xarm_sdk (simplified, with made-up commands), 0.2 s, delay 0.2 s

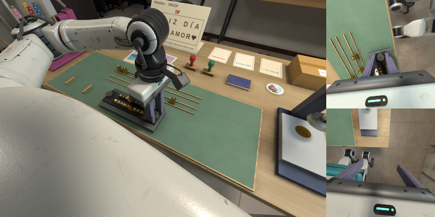R 270 -336 1039, 0 0 -100, 0 -100 0, 128. L 323 210 812, 0 0 -100, -100 -1 0, 34. Base. Head 35 53. Camera 131 43 1180, 49 35 -80, 58 -82 0
right.set_servo_cartesian([270.4, -336.1, 1038.9, -180.0, 0.0, 0.0])
right.set_gripper_position(850)
left.set_servo_cartesian([322.8, 210.1, 812.4, 179.9, 0.1, -89.6])
left.set_gripper_position(224)
base.move(0.0, 0.0, 0.0)
head.move(35.1, 53.0)

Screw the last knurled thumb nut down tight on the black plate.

right.set_servo_cartesian([270.2, -336.2, 1039.1, -180.0, 0.0, 0.0])
left.set_servo_cartesian([322.7, 210.2, 812.5, 179.9, 0.1, -89.5])
left.set_gripper_position(0)
base.move(-0.1, 0.0, 0.0)
